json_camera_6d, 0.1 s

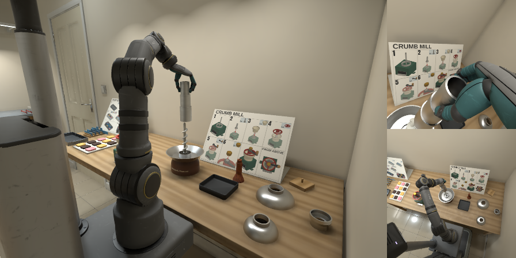R -35 -169 828, 3 84 54, 100 0 -6, 33, tips 13 15 104, 20 60 105, 5 61 105. Base. Camera 1301, -1 -97 -26
{"arm": {"position": [-0.035, -0.169, 0.828], "rotation": [0.050, -0.545, 0.837, 0.998, 0.005, -0.056], "gripper": 0.033, "thumb": [0.013, 0.015, 0.104], "index": [0.020, 0.060, 0.105], "middle": [0.005, 0.061, 0.105]}, "base": [0.000, 0.000, 0.000]}

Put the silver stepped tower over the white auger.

{"arm": {"position": [-0.043, -0.174, 0.850], "rotation": [0.040, -0.552, 0.833, 0.999, 0.003, -0.047], "gripper": 0.018, "thumb": [0.014, 0.031, 0.101], "index": [0.019, 0.053, 0.104], "middle": [0.005, 0.053, 0.103]}, "base": [0.000, 0.000, 0.000]}
